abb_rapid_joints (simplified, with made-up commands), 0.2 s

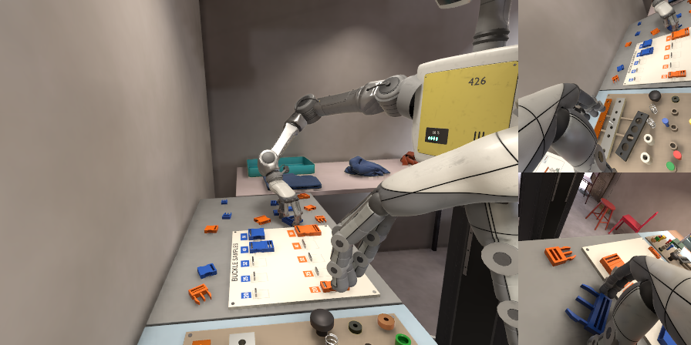R joints 40 83 -80 96 -49 52 69, 414 -371 819, 0 0 -100, -24 97 0, 65, tips 12 8 134, 25 89 135, 7 91 136, -11 44 71. L joints 59 85 -54 111 109 -55 -24, 602 342 1066, 0 0 -100, -50 86 0, 104, tips 9 10 133, 25 -112 135, 6 -113 135, -11 -113 131. Torso joints 751. Base. Camera 789 488 1224, -29 -93 -23, -95 30 -4
T_ROB_R: MoveAbsJ [40.2,82.9,-80.4,96.1,-49.2,51.5,69.0], v10, fine, tool0;
T_ROB_R: g_MoveTo 65.1;
T_ROB_R: Set_thumb [11.7,8.4,134.0];
T_ROB_R: Set_index [25.5,88.6,135.3];
T_ROB_R: Set_middle [7.2,90.7,135.6];
T_ROB_R: Set_ring [-10.8,43.6,71.4];
T_ROB_L: MoveAbsJ [59.4,84.7,-53.6,110.9,109.4,-55.5,-23.8], v10, fine, tool0;
T_ROB_L: g_MoveTo 103.7;
T_ROB_L: Set_thumb [8.8,10.0,133.1];
T_ROB_L: Set_index [24.9,-112.4,134.9];
T_ROB_L: Set_middle [6.5,-112.6,135.3];
T_ROB_L: Set_ring [-11.3,-113.2,131.3];
Set_torso [751.3];
Set_base [0.0,0.0,0.0];

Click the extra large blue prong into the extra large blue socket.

T_ROB_R: MoveAbsJ [40.1,82.7,-80.4,96.0,-49.3,51.4,69.0], v10, fine, tool0;
T_ROB_R: g_MoveTo 57.0;
T_ROB_R: Set_thumb [12.7,12.4,134.0];
T_ROB_R: Set_index [25.5,83.8,135.3];
T_ROB_R: Set_middle [7.1,85.7,135.6];
T_ROB_R: Set_ring [-10.8,43.5,71.1];
Set_base [-0.1,0.0,0.0];
